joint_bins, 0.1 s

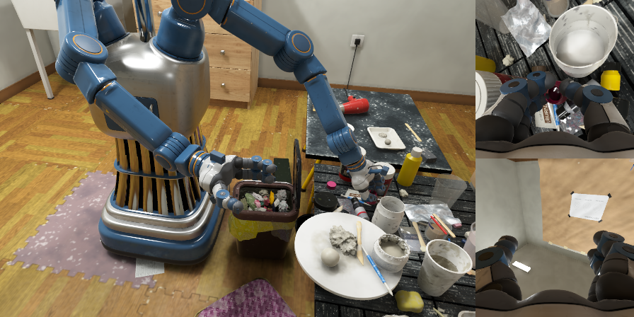R joints -17 112 38 51 -63 -36 -106, 488 420 340, 41 91 0, -91 41 0, 100, tips 0 -62 116, 15 61 117, -15 61 118. L joints 104 95 60 56 31 -32 -24, 142 776 83, 5 61 -79, 89 -38 -24, 9, tips 0 18 115, 15 -8 112, -18 -19 116. Torso joints 13. Camera 984 480 777, -80 -14 -59, -18 98 1

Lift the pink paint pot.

128 128 128 128 128 128 128 223 128 128 128 128 128 128 128 128 128 129 127 128 131 128 127 129 0 128 128 128 128 127 129 128 128 128 128
